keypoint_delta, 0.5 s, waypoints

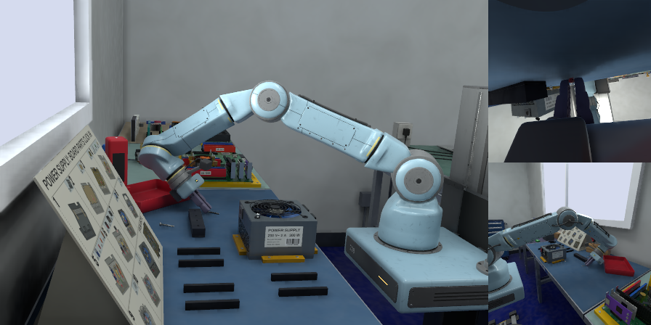R -81 395 1223, 70 70 -14, 20 0 98, 8. Base. Camera 411, 1 21 98, 100 -6 0

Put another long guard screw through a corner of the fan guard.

R535455469478523518478520509 B500500500
